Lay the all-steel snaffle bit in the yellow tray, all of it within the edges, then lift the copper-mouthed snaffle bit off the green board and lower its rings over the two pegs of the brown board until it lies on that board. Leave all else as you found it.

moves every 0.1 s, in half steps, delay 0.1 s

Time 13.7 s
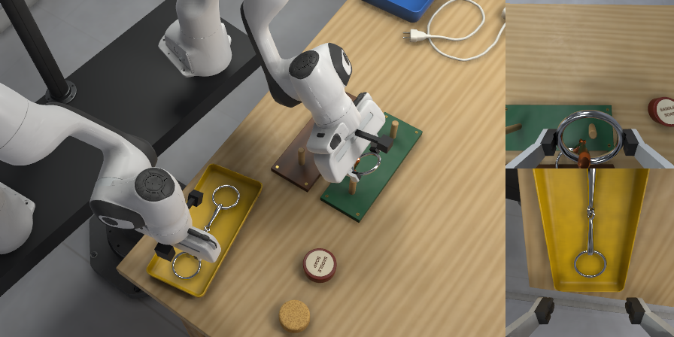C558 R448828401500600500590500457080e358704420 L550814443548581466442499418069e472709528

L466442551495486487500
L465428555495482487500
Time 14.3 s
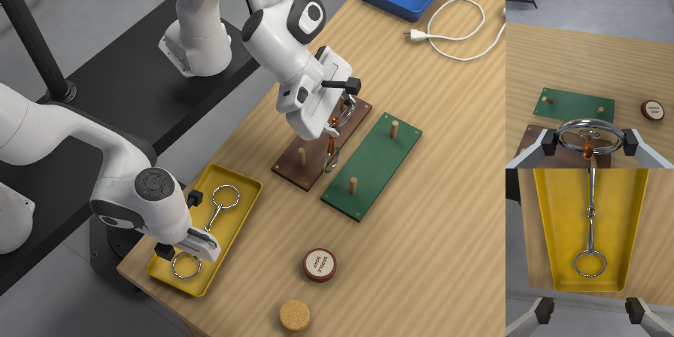C558 R447828401500600500590500457080e358704420 L537786460566570472462499408069e467700572

R500500500 L467438527501452499500
L467468515501448499500
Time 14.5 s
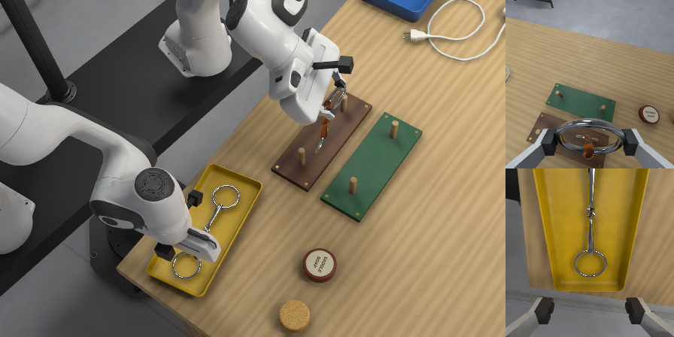C558 R448828401500600500590500457080e358704420 L533777463569570483477499403069e466700577

L467484500503446500500
L466492490504446498500
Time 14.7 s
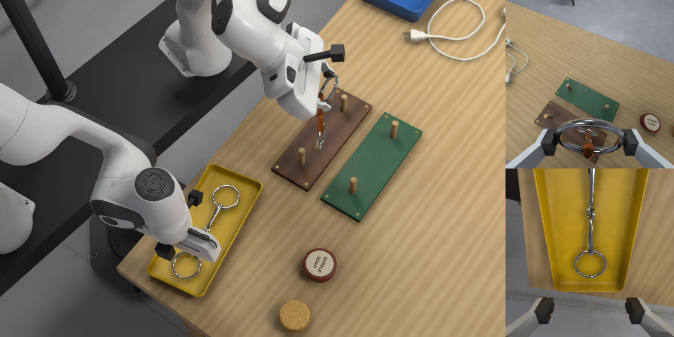C558 R447828401500600500590500457080e358704420 L529775465571571496497498400069e464699573

L461496486504446498500
L461496483501444499500
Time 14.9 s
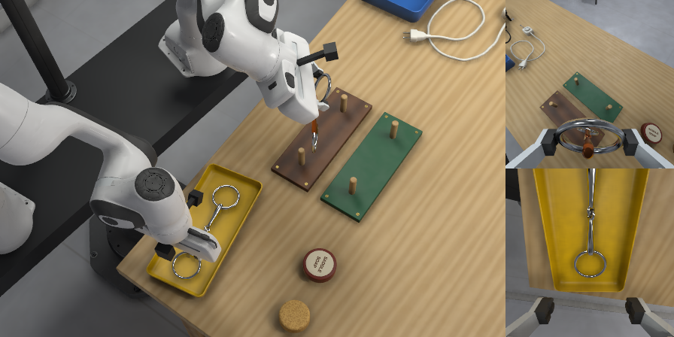C558 R447828401500600500590500457080e358704420 L525775463570571512517499402069e462698565

R501500501 L465498476503442500500
L464498477503440500500
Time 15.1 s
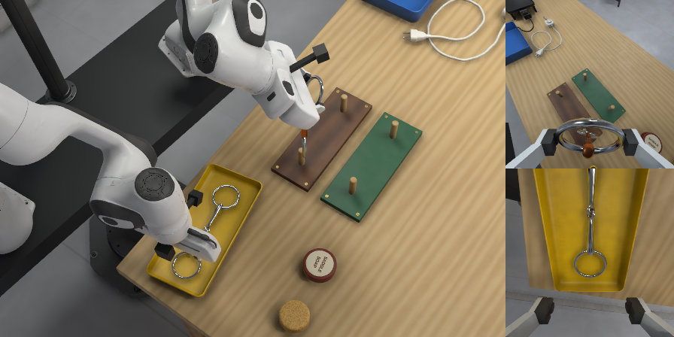C558 R447828401500600500590500457080e358704420 L521774462566571526538499408069e459699555

R500500500 L464500486503440500500
L469510495503446500500
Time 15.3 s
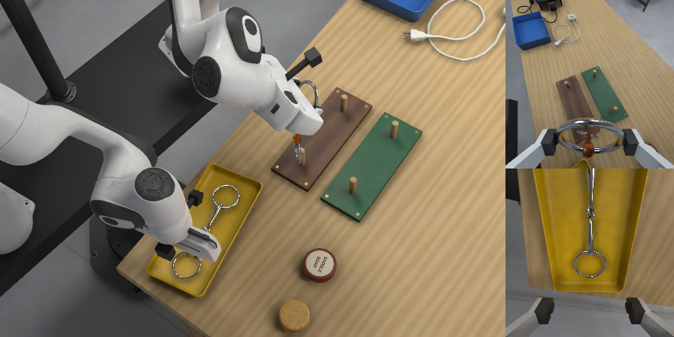C558 R448828401500600500590500457080e358704420 L518775460560571538554499416069e458699550

L475532501503452500500
L489554512503464500500
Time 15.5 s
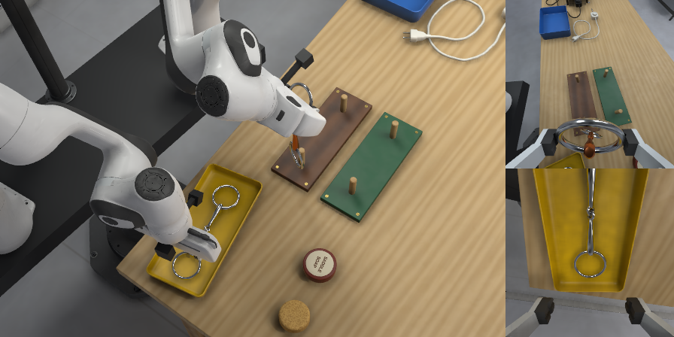C558 R448828401500600500590500457080e358704420 L514777459548571552573499432069e456702539

L508570527
L526562546
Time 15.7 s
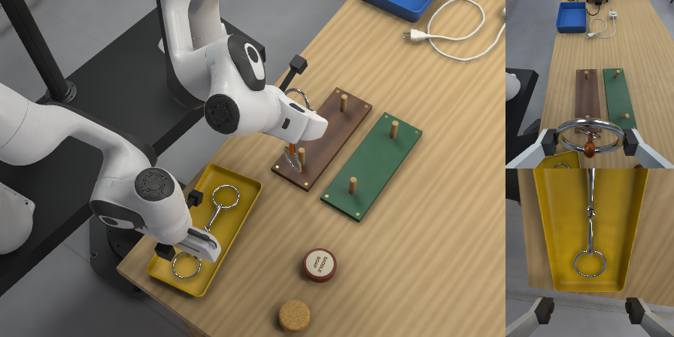C558 R448828401500600500590500457080e358704420 L514784461542570558581500441069e456703536

L539536558
L547516564
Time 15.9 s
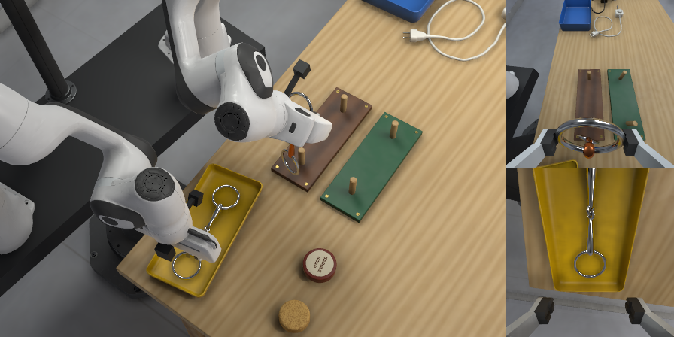C558 R448828401500600500590500457080e358704420 L516789465542569558581500441069e456703537

L550514569
L550526569
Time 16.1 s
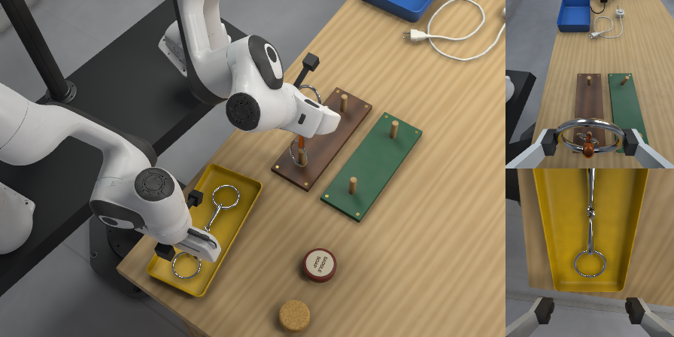C558 R448828401500600500590500457080e358704420 L523792474542570558581500441069e459701544

L549546568
L549564565
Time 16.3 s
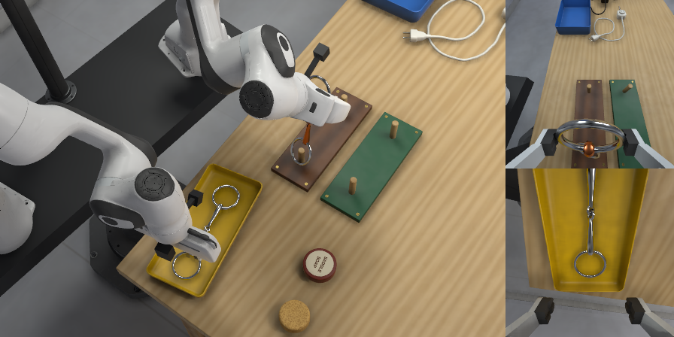C558 R448828401500600500590500457080e358704420 L527794480542570558581500441069e460700546

L546576562
L542586558
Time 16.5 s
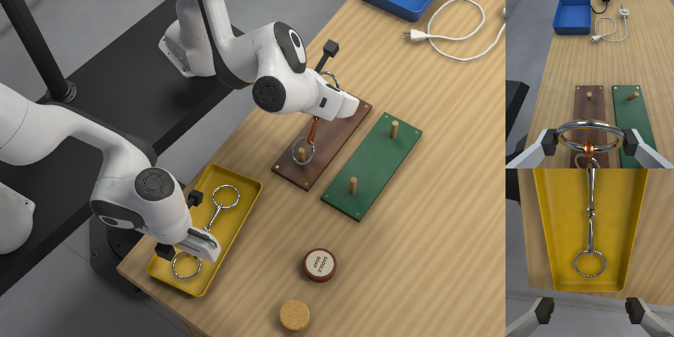C558 R448828401500600500590500457080e358704420 L534804489542570558581500441069e462701545

L540594554
L536596550497500500500e508520442
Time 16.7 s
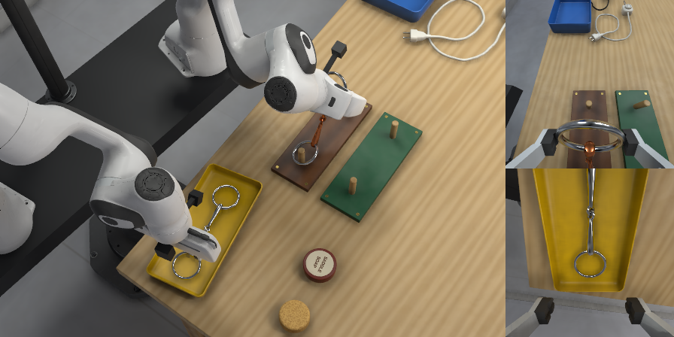C558 R448828401500600500590500457080e358704420 L538814496542570558581500441069e464702540

L533598547496500502500
L522590537489500506500
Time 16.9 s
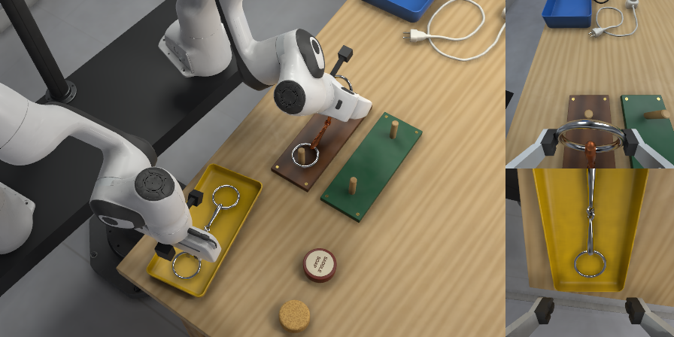C558 R448828401500600500590500457080e358704420 L542825501541570558581500441069e464705533

L512580528478500515500
L502564516468502522500
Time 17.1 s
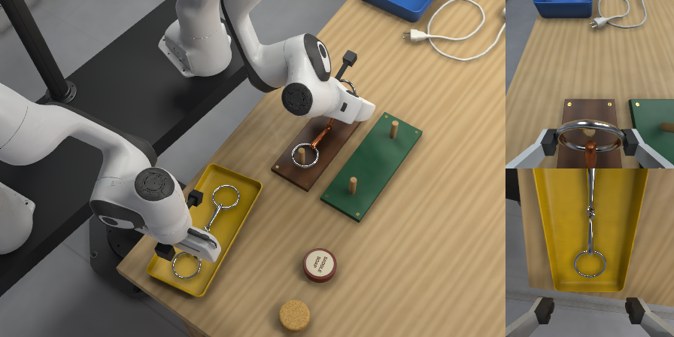C558 R448828401500600500590500457080e358704420 L544835505539574554581500442069e467708529

L496550504463502528500
L496532499468500522500
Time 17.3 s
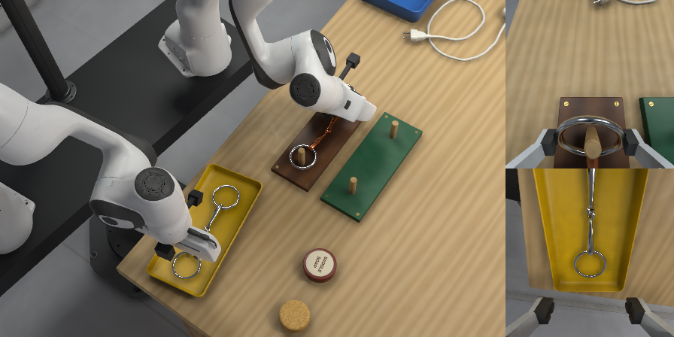C558 R448828401500600500590500457080e358704420 L544841506532584544581501441069e470708530

L497512497482500510500
L498500496494500503500
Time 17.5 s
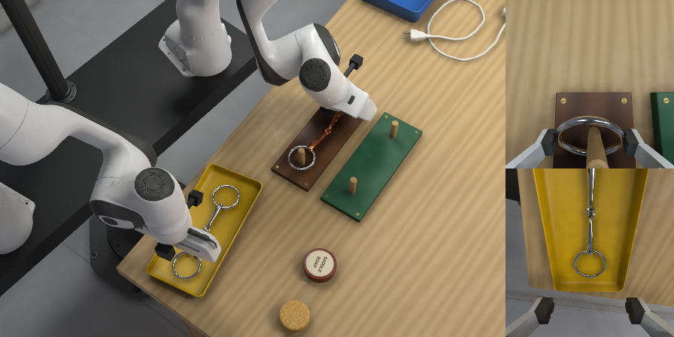C558 R448828401500600500590500457080e358704420 L544844507526589536581500441069e471708530

hold
hold
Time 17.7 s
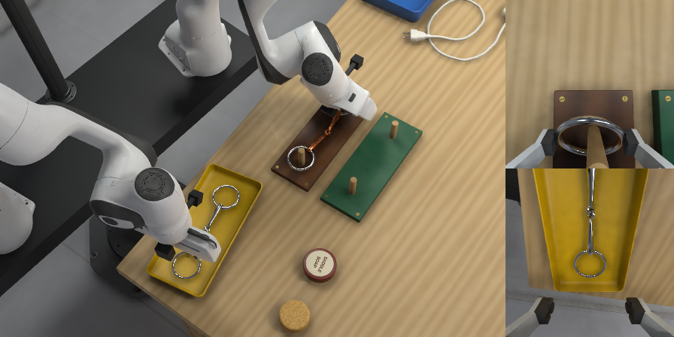C558 R448828401500600500590500457080e358704420 L543844506525591534581500441069e472708531

L500500500
L500502500500500500511
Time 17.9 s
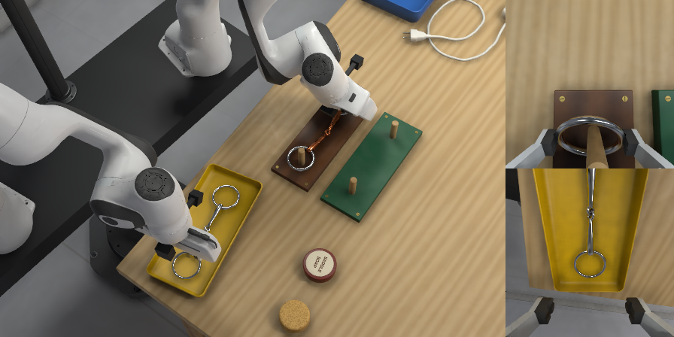C558 R448828401500600500590500457080e358704420 L543844506525591534581500441069e472708531

hold
hold
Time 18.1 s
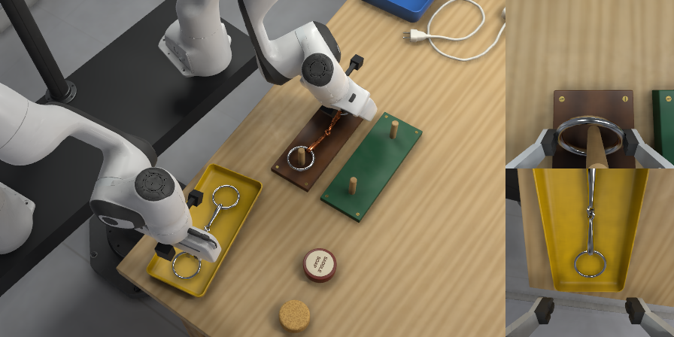C558 R448828401500600500590500457080e358704420 L543844506525591534581500441069e472708531

hold
L500486500
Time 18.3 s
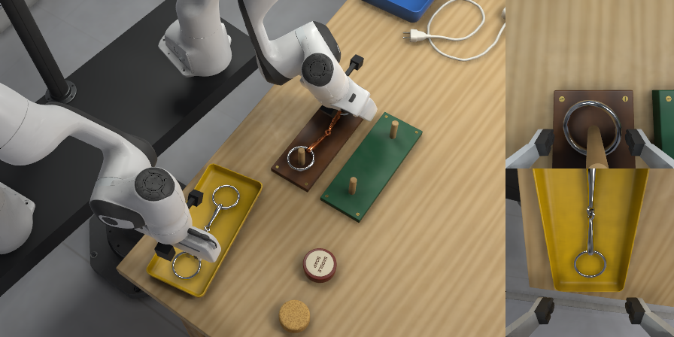C558 R448828401500600500590500457080e358704420 L543844506525591534581500441080e472708531

L500464500
L500436500
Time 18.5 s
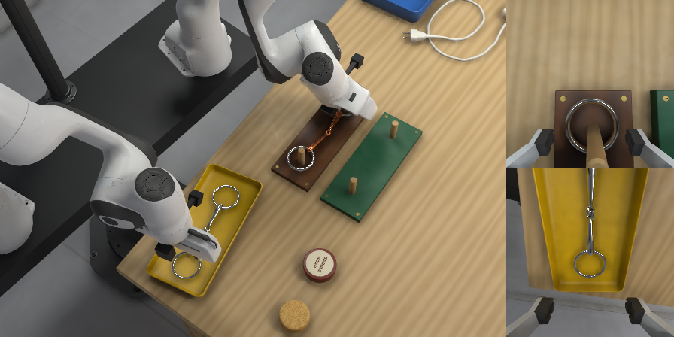C558 R448828401500600500590500457080e358704420 L543840506525591534581500441080e471706534

L500412500
L490402510
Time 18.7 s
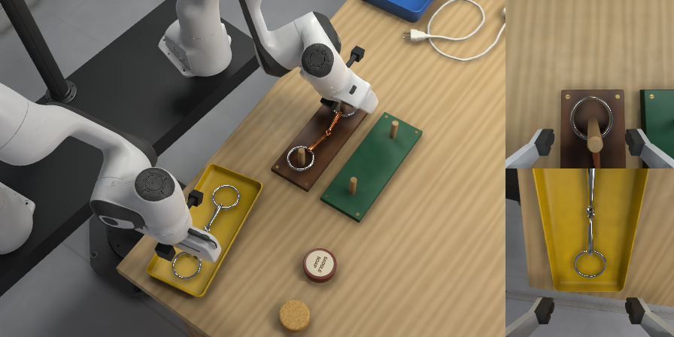C558 R448828401500600500590500457080e358704420 L543831506525591534581500441080e469702544

L475408523
L467430532
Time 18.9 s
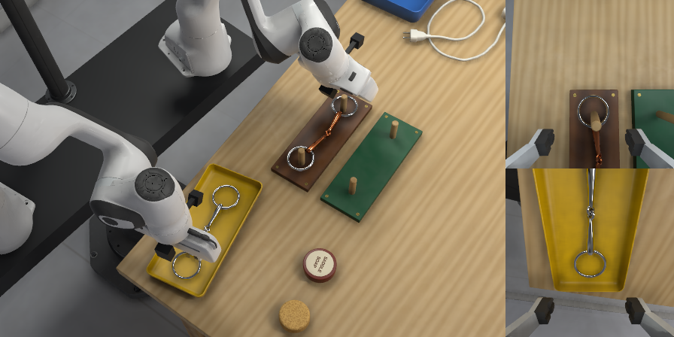C558 R448828401500600500590500457080e358704420 L541821508525591534581499441080e466699558

L464454535
L473476526
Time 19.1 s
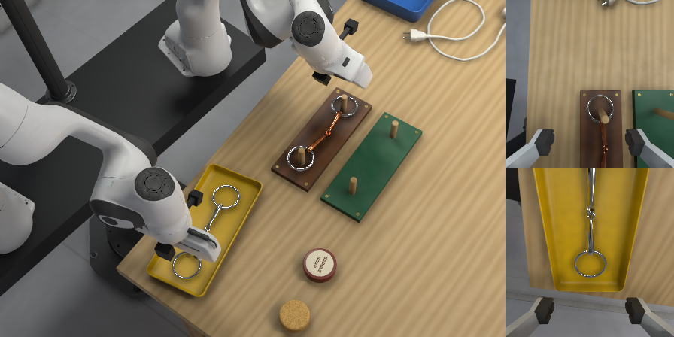C558 R448828401500600500590500457080e358704420 L538816511526591533581499441080e464699565

hold
L499500501
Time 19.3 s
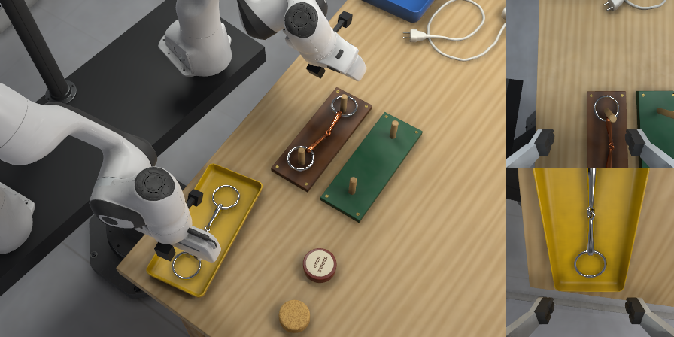C558 R448828401500600500590500457080e358704420 L535814514525591534581499441080e462699573

hold
hold
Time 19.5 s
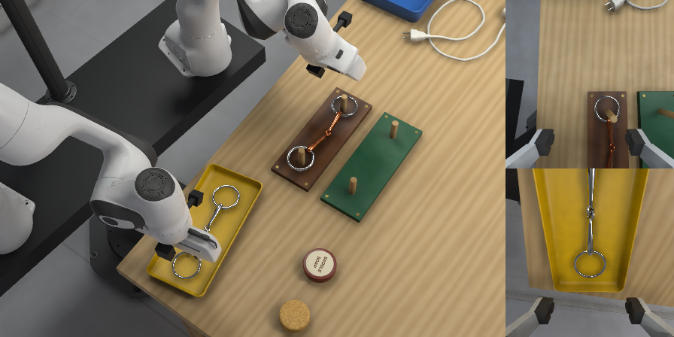C558 R448828401500600500590500457080e358704420 L535814514525591534581500441080e462699573

hold
L500500500
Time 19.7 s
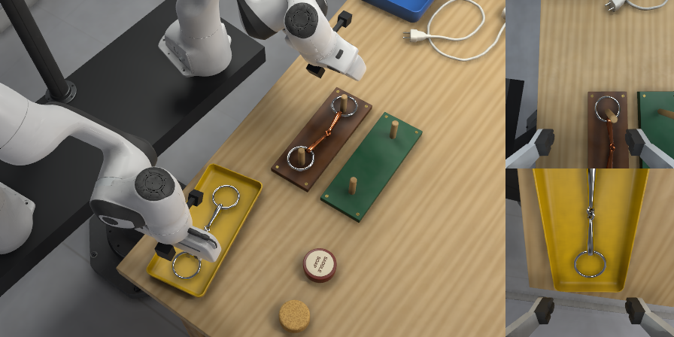C558 R448828401500600500590500457080e358704420 L535814514525591534581500441080e462699572

hold
hold
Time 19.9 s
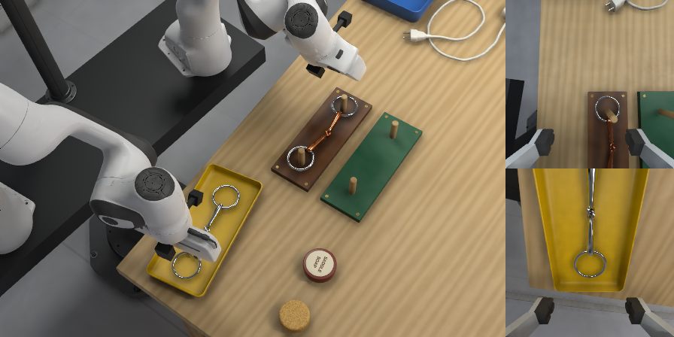C558 R448828401500600500590500457080e358704420 L535814514525591534581500441080e462699572

hold
hold
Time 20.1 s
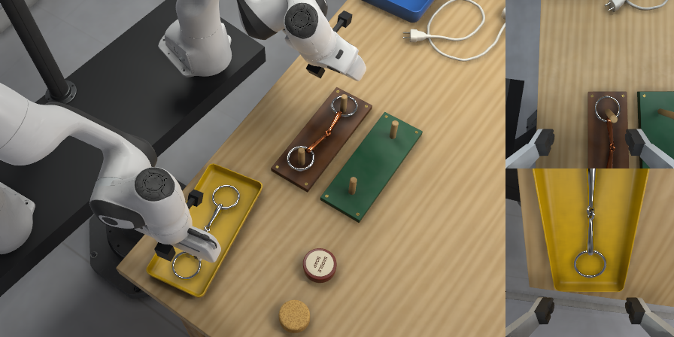C558 R448828401500600500590500457080e358704420 L535814514525591534581500441080e462699572

hold
hold
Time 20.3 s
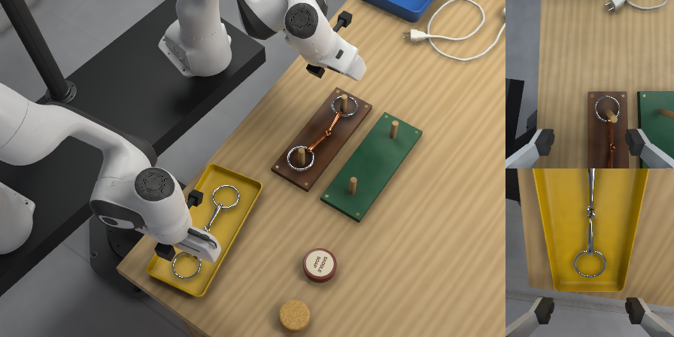C558 R448828401500600500590500457080e358704420 L535814514525591534581500441080e462699572

done
